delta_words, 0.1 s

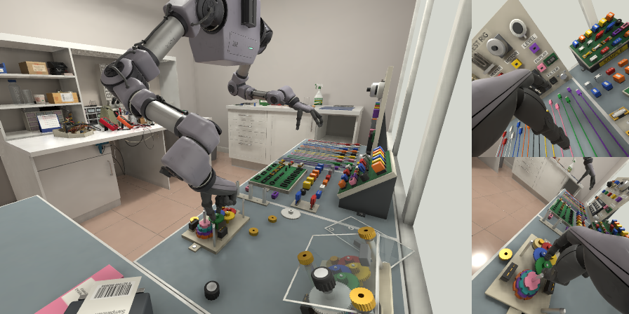R -56 329 507, 1 100 5, 55 -5 84, 7, tips 15 31 125, 22 62 126, 5 44 67, -12 41 60, -27 39 54. L 381 201 1116, 20 97 -13, -81 24 53, 96, tips 15 12 123, 26 -105 124, 5 -106 125, -16 -106 122, -40 -102 103. Base. Camera 391, 0 31 95, 100 1 0

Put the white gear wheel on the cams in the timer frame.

R right 0 close 1t500501500i500500500m500500502r500499502l501499502 L right 0 B500500500
